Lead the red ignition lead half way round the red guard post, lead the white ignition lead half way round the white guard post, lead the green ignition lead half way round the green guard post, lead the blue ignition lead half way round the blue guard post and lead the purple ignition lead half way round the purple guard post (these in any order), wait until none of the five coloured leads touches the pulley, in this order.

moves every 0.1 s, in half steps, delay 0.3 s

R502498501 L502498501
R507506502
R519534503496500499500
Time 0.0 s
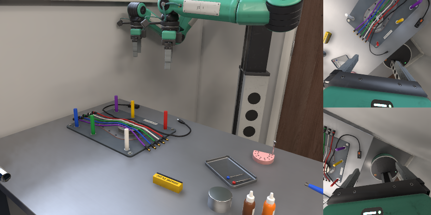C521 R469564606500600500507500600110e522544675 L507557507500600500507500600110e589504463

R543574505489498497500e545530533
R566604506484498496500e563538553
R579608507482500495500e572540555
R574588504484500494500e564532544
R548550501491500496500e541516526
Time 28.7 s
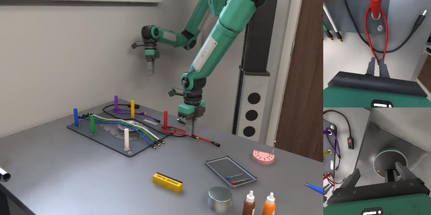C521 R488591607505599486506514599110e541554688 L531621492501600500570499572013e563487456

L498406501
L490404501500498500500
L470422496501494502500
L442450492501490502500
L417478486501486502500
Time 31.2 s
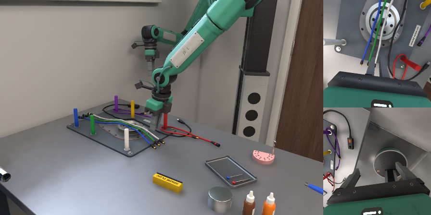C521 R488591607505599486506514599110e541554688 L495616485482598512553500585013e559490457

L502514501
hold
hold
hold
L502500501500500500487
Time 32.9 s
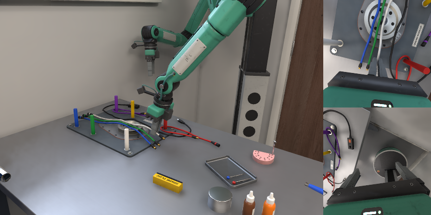C521 R488591607505599486507514599110e541554688 L495617486479597513555501584005e560492457

L499406504497508497500
L498396507496508495500
L498390507495510495500
L498386507495512495500
L498386507495510495500
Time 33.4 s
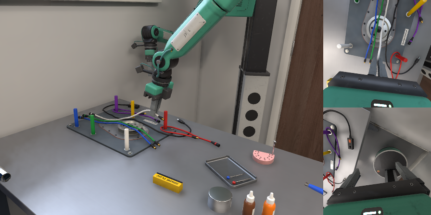C521 R488591607505599486507514599110e541554688 L494594486483598511560502580005e560471454

L498388507496510493500
L497386505494512493500
L499388502494512493500
L498390501494510493500
L499396490496512493500
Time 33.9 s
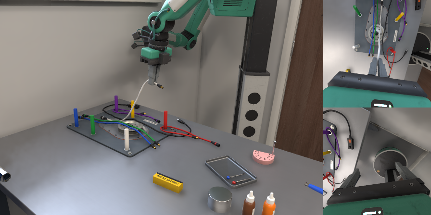C521 R488591607505599486507514599110e541554688 L493567487488599507567502574005e563453454

L499400475496512493500e526452511
L500410463496512493500
L500420454496512495500
L502434448496512495500
L501444437497510497500
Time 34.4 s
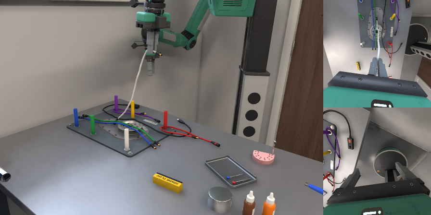C521 R488591607505599486507514599110e541554688 L492539484495600503575502567005e569435457

L504454424497510497500
L504462412497512497500
L503474401498510499500
L504484395498508501500
L505494393498508501500
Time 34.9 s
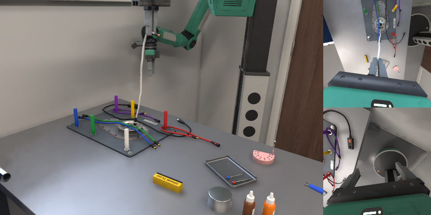C521 R488591607505599486506514599110e541554688 L492523466499600501581500558005e575427460

L506500388498508501500
L504504391500508500500
L504506391498508501500
L504508391498508501500
L503508393498506501500
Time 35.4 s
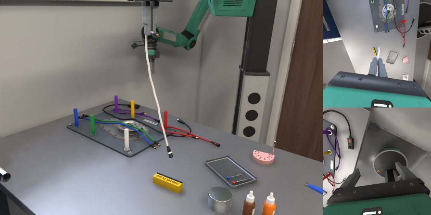C521 R488591607505599486506514599110e541554688 L492521437500600501586500551005e577430459

L504508397498506501500
L504510403498506501500
L503510422498504501500
L503508437498504501500
L503506445
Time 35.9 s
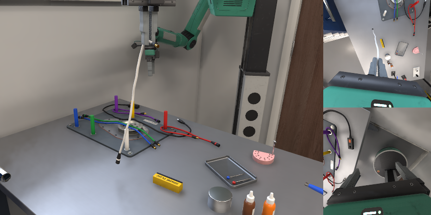C521 R488591607505599486506514599110e541554688 L493524408500600501589499545005e571442455

L504506449496502501500
L503504460496502501500
L503504472498502501500
L505502488
hold
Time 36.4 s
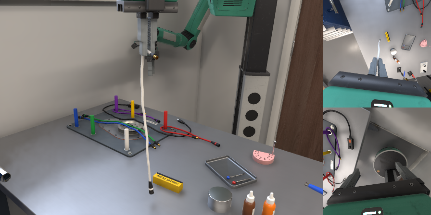C521 R488591607505599486507514599110e541554688 L493526391499600501590500543005e563457453

hold
hold
hold
hold
hold
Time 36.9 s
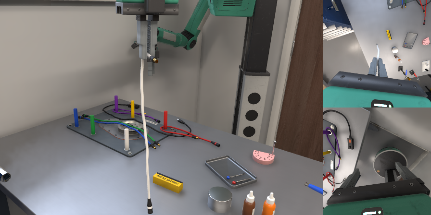C521 R488591607505599486506514599110e541554689 L494527388500600500591500542005e560462453

L504496505
L504496507
hold
hold
hold
